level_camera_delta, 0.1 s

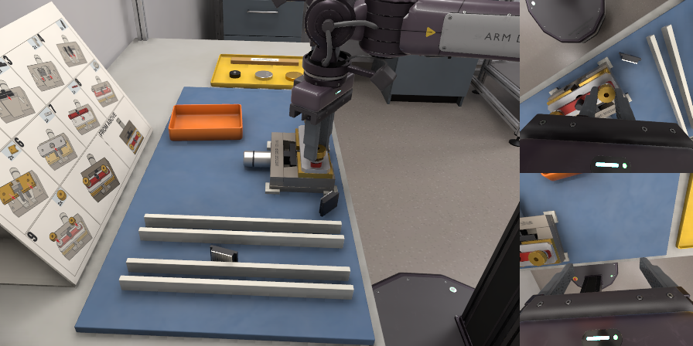R 125 326 812, 0 100 0, 5 0 100, 110. L 100 358 568, 0 100 0, -61 0 -79, 27. Base. Camera 450, 1 59 81, 100 -2 0

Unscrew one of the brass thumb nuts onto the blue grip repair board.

R500500500500500500500 L501500499500443501473 B500500500
